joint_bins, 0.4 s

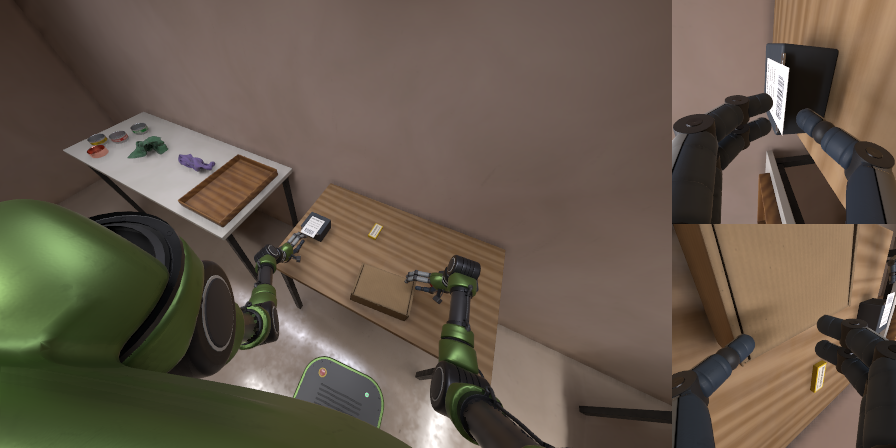R joints 0 13 77 2 -89 -90, 544 -126 139, 0 67 -75, 0 75 67, 51, tips 0 -34 145, 12 35 147, -12 34 146. L joints 36 7 60 35 -48 -66, 586 410 88, 95 -19 -26, -26 3 -96, 20, tips 0 19 146, 12 -18 147, -12 -18 147. Torso joints 809. Base. Camera 103 30 1007, 55 23 -80, 39 -92 0

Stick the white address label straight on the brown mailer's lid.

128 128 128 128 128 128 75 128 132 128 128 124 128 128 124 128 128 131 121 131 130 125 40 128 128 128 128 128 128 128 128 128 128 128 128 128
